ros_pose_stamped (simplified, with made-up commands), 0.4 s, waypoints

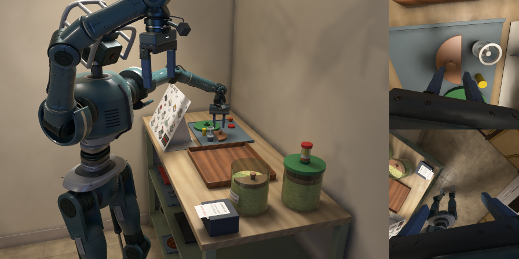R 451 -258 1473, 0 0 -100, 0 -100 0, 110. L 229 749 944, 0 1 -100, -92 -38 0, 39. Base. Camera 947 -1095 1721, -40 84 -38, 90 43 0
right_pose: {position: {x: 0.4512, y: -0.2576, z: 1.4734}, orientation: {x: -1.000, y: 0.001, z: -0.001, w: 0.001}}
right_gripper: {position: 0.1100}
left_pose: {position: {x: 0.2291, y: 0.7494, z: 0.9435}, orientation: {x: -0.832, y: 0.555, z: 0.002, w: 0.002}}
left_gripper: {position: 0.0389}
base: {forward: 0.0000, left: 0.0000, turn_left: 0.000}

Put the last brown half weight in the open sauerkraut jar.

left_pose: {position: {x: 0.2384, y: 0.7517, z: 0.9227}, orientation: {x: -0.833, y: 0.553, z: 0.002, w: 0.002}}
left_gripper: {position: 0.0382}
base: {forward: 0.0004, left: -0.0002, turn_left: 0.000}
